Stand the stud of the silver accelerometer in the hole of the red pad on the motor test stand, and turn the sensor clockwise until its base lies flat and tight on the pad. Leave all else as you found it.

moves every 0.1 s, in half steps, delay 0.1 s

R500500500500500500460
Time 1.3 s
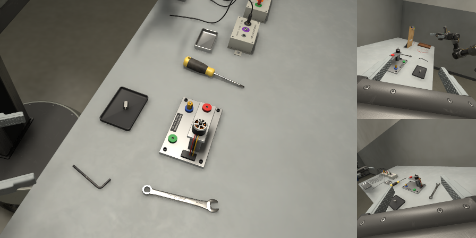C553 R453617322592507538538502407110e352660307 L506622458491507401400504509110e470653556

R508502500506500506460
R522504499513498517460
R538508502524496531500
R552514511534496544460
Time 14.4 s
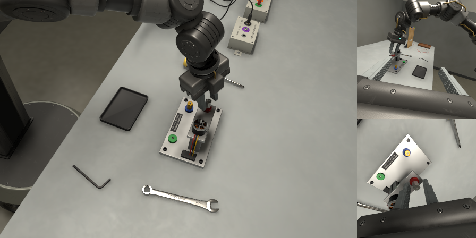C553 R536653379523597504572480567030e456571367 L506622458491507401400504509110e470653556

R498500498494494502500
hold
hold
hold
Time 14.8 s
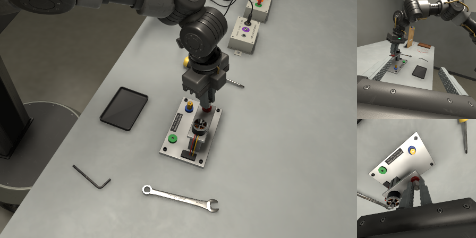C553 R536653379520598500566487574014e457572372 L506622458491507401400504509110e470653556

R502500500502508500500
R502500500512548499500
R502500500520594497500
R502500500526622497500
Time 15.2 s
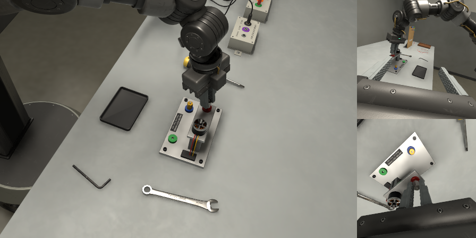C553 R536653379520598499580484558014e458573372 L506622458491507401400504509110e470653556

R502500500528628497504e511534489
R500500500528628497500
R500500500528626497500
R498502500528626497500
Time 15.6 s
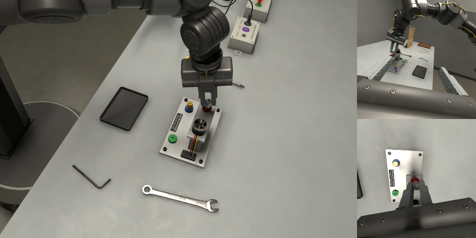C553 R536653379520598499597480484015e459578371 L506622458491507401400504509110e470653556

R498502500526626499500
R496502500526628499500e506516502
R496502502526628501500e502508502
R496502502526626499500e500500498
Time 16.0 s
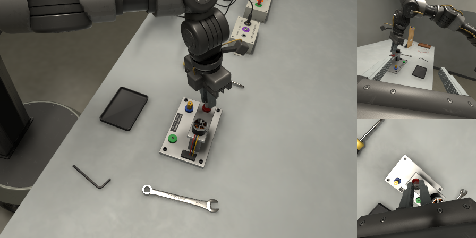C553 R537653379521598499547489413014e461583371 L506622458491507401400504509110e470653556

R496502502526624499504e500502498
R496502504528624499500e500502496
R496502504528626501500e498500500
R496502504530628502500e500500502
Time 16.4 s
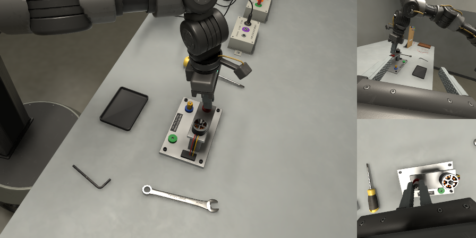C553 R537653379521598499453509412014e461583371 L506622458491507401400504509110e470653556

R496502504528626499500e500500498
R498502504528626499500e500502498
R498502504528626499504e500502498
R498502504528626499500e500502498
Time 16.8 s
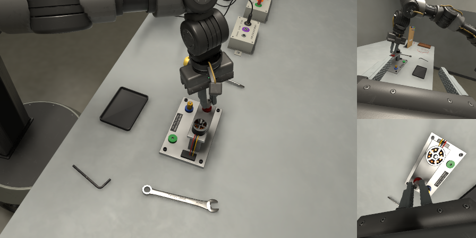C553 R536653379520598499403520483015e461583372 L506622458491507401400504509110e470653556

R498502504528624499500e500502496
R498502504528626497500e500498494
R498502504528628499500e500500496
R498502504526626499500e500500498
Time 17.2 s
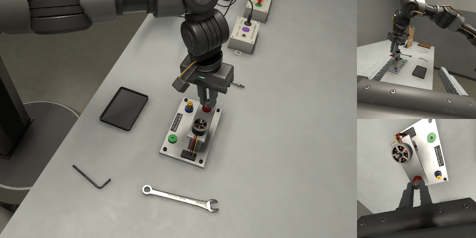C553 R536653379520598500420517558015e461583371 L506622458491507401400504509110e470653556

R498502504526626499500e500504498
R498502504526624499500e500500500
R498502504528626499504
R500502504528626499500e504512504
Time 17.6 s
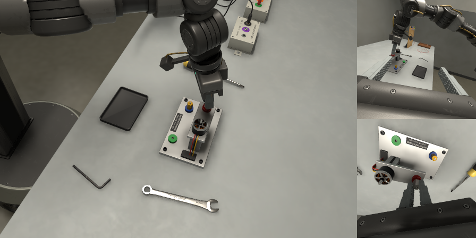C553 R536653379521598499494502600014e461583371 L506622458491507401400504509110e470653556

R500502504526618499500
R500502504518578499500
R500502504510534499500
hold
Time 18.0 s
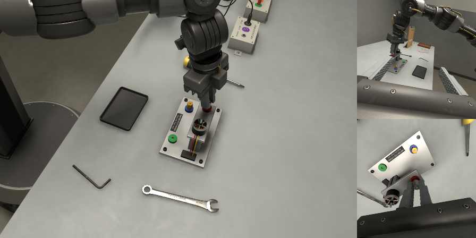C553 R536653379520598498564488576014e462586373 L506622458491507401400504509110e470653556

hold
R500500502502498500500
hold
hold
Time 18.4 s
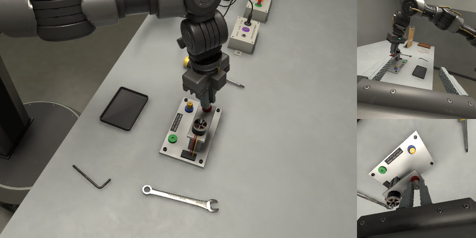C553 R536653379520598499567487573014e462586372 L506622458491507401400504509110e470653556

R500500502502498500512
hold
hold
R500500500
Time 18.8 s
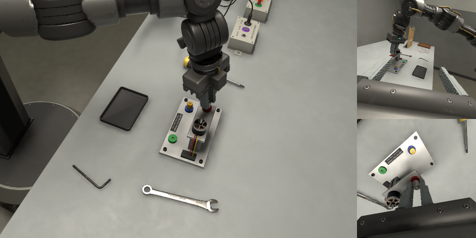C553 R536653379520598500566487574026e462586373 L506622458491507401400504509110e470653556

R500500500498492500500
R500500500490452499500
R500500500480406499500
R498498498474380501500
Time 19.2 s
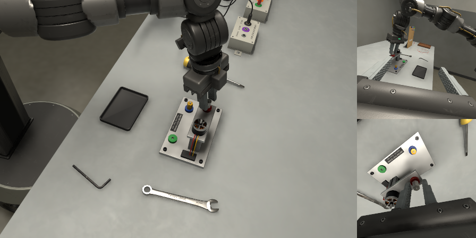C553 R536653379520598500557488581026e462586373 L506622458491507401400504509110e470653556

R498498500474372501500e492470496
R500500502474372501500
R500500500474372501500
R500500500474374501500e494486498
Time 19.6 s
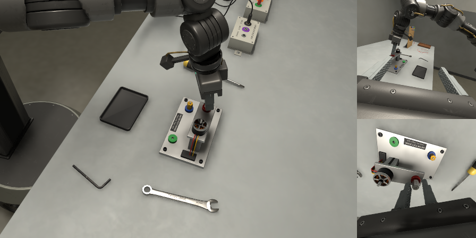C553 R536653379520598500465508594026e460580371 L506622458491507401400504509110e470653556

R500498498474374501500e496494498
R500498500474374501500e498498498
R500498500474372499500e500500496
R500500500474374501500e498500498
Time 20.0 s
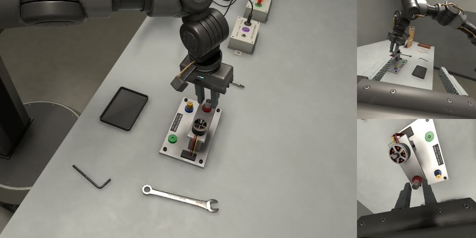C553 R536653379520598500411518541026e459579371 L506622458491507401400504509110e470653556

R500502500474374501500e500500502
R500500500472374501500e500498504
R500498500472374499500e500500498
R500498500474372501500e498500498
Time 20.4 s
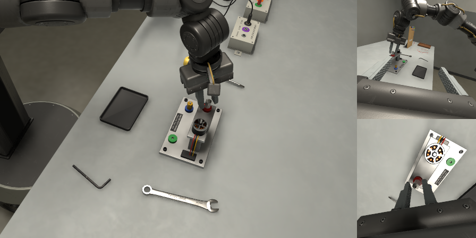C553 R536653379520598500413518455026e459578371 L506622458491507401400504509110e470653556

R500500498474372501500e500500498
R500500500474372501500e500500500
R500500500474374501500e498500498
R500500500474374501500e500500500
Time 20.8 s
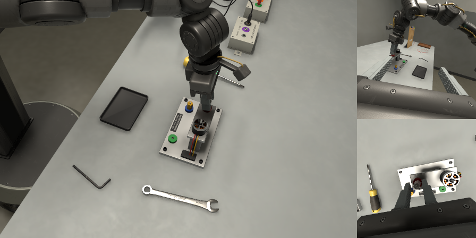C553 R536653379520598500481504402026e459578371 L506622458491507401400504509110e470653556

R500500500474374501500e498500498
R498500500474372501500e500500500
R498500500474374501500e498500498
R500498500474372501500e498500498
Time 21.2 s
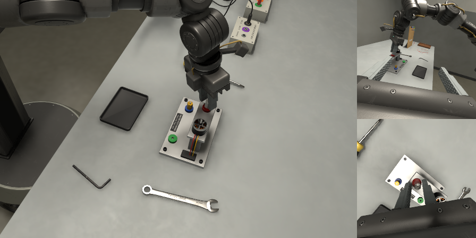C553 R536653379520598500563487423026e459578371 L506622458491507401400504509110e470653556

R500500500474374501500e498496500
R500500500474374501500
R500500500474372501500
R500498500474372499500
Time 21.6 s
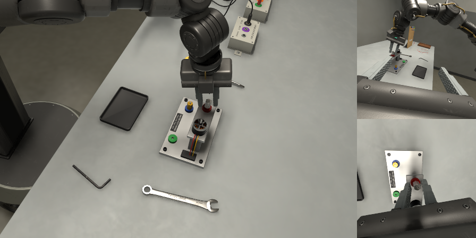C553 R536653379520598500598480502026e459577371 L506622458491507401400504509110e470653556

R500498500476382499483
R498500500484422501500
hold
R500500500498494500500
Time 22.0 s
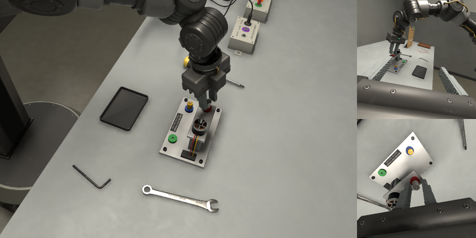C553 R536653379520598500568486572018e457572372 L505622458491507401400504509110e470653556

hold
hold
R502500500502510498500
R502500500512550499500
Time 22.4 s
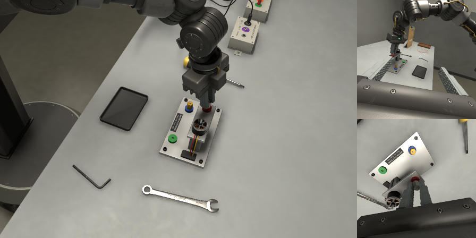C553 R536653379520598499566487574014e457572373 L506622458491507401400504509110e470653556

R502500500522594499500
R502500500528622497500
R500500500528628497500
R500500500526626497500
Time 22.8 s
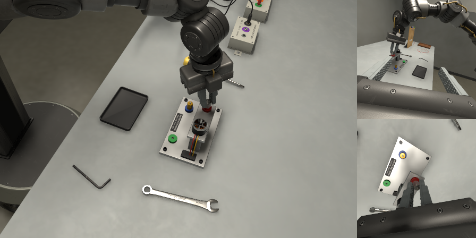C553 R536653379520598499594481528015e458575372 L506622458491507401400504509110e470653556

R500500500526626499500
R498502500528628499500
R498502500528626497500
R496502500526628499500
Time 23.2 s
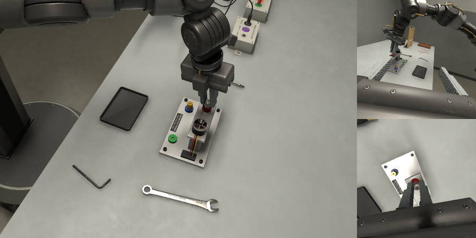C553 R537653379520598499580483443015e460580371 L506622458491507401400504509110e470653556

R496502502526626499500e504514500
R496502502526626501500e500504500
R496502502526624499500e500500498
R496502504528626501500e500500502
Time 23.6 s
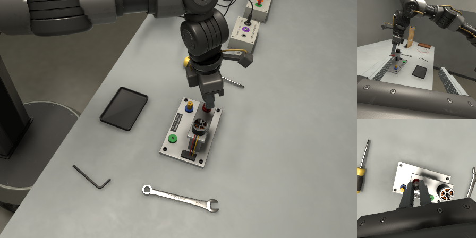C553 R537653379521598499506498400014e461583371 L506622458491507401400504509110e470653556

R496502504528626501500e498498500
R496502504528626499500
R496500504528626499500e500498498
R498500504530626500500e500498498
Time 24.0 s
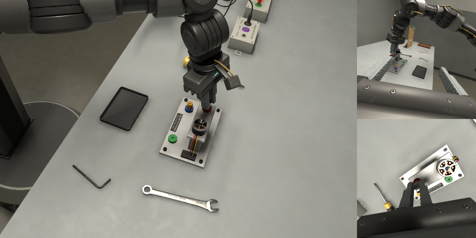C553 R537653379521598499427514433014e461583371 L506622458491507401400504509110e470653556

R498500504528626499500e498498498
R498500504528626499500e500500498
R498500504528626499500e498498494
R498500504528626499500e500500496
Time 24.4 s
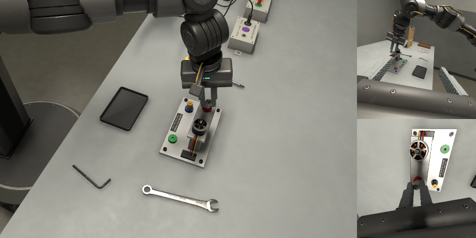C553 R536653379520598499403520516015e461583372 L506622458491507401400504509110e470653556

R498500504526628499500e498502496
R498500504526626499500e500502498
R498500504526626499500e500500500
R498502504526624499500e500500500
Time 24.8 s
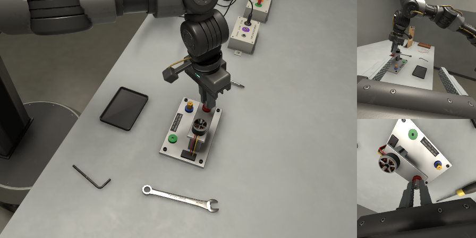C553 R536653379520598499462508592014e461583371 L506622458491507401400504509110e470653556

R498502504526626499500e500502500
R498500504528626499500
R498500504528618499500
R498500504520578499500
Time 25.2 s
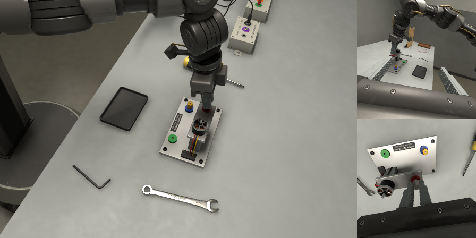C553 R536653379520598498537494593014e461584372 L506622458491507401400504509110e470653556

hold
R498500504504506500500
R500500504502500500500
hold
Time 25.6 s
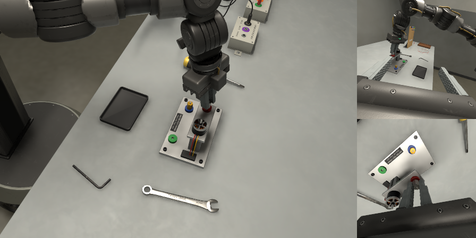C553 R536653379520598499567487573014e462586373 L506622458491507401400504509110e470653556

hold
R498500502500498500512
hold
hold
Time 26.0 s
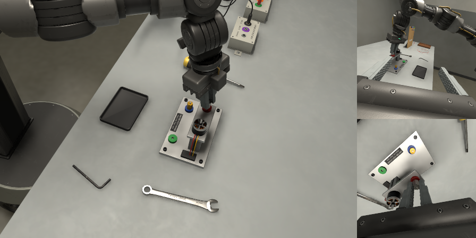C553 R536653379520598499567487573014e462586373 L506622458491507401400504509110e470653556

hold
R502500500496472500500
R502500502486426499500
R500500502478388501500e491472489
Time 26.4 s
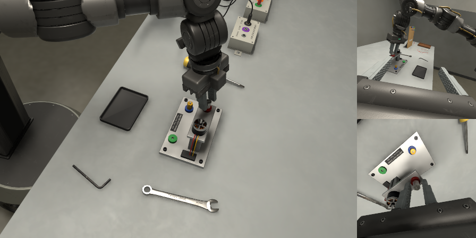C553 R536653379520598499562487577026e462586372 L506622458491507401400504509110e470653556

R498498500474376501500
R498498498472374501500
R500500500474374501500
R500500500474374501500e494486498
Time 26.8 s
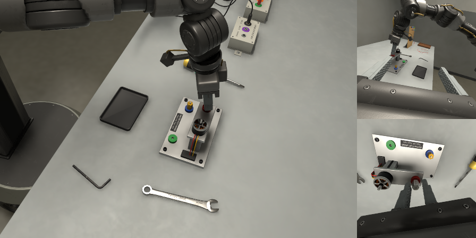C553 R536653379520598499475506597026e460580371 L506622458491507401400504509110e470653556

R500500500474374501500
R500498500474374501500e498498498
R500498498474372501500e500504498
R500502500474374501500e500506496
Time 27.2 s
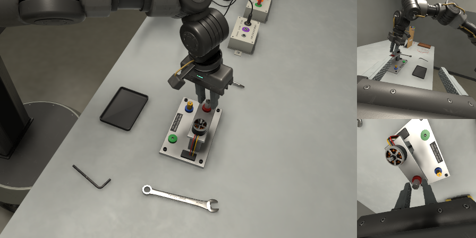C553 R536653379520598499416518551026e459578371 L506622458491507401400504509110e470653556

R500500498474372501500e500500500
R500500500474374501500e500500500
R500498500474374499500e500498498
R500500500474374499500e500500498
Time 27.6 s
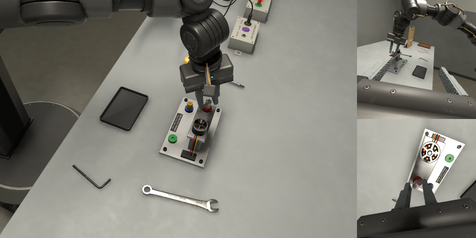C553 R536653379520598500413518454026e459579370 L506622458491507401400504509110e470653556

R500498500474374501500e498500500
R500500500472372501500e500500502
R500500500472372501500e498498500
R500500500474374501500e500500500
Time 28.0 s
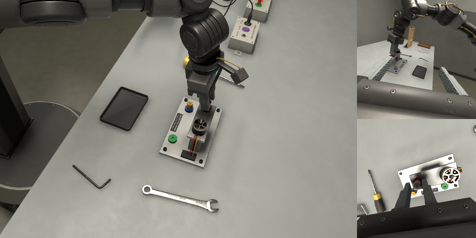C553 R536653379520598500470506405026e459579371 L506622458491507401400504509110e470653556

R500500500474374501500e500500500
R500500500474374501500e500500500
R500500500474372501500e500500500
R500498500474374501500e498498498
